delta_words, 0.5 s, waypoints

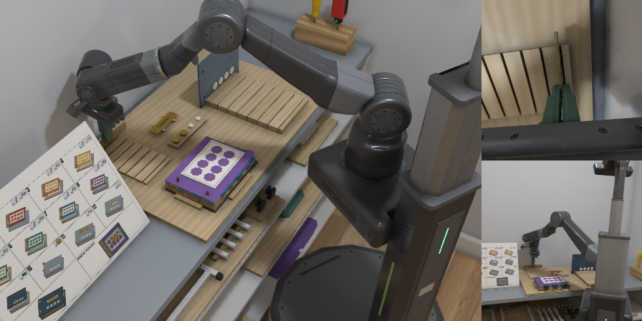R -369 1097 1235, -4 100 2, -83 -4 55, 2. Base. Camera 1961, 0 69 72, 100 1 0

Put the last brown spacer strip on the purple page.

R right 83 up 32 near 38 tipnear 7 cw 27 tipright 2 close 2 B500500500
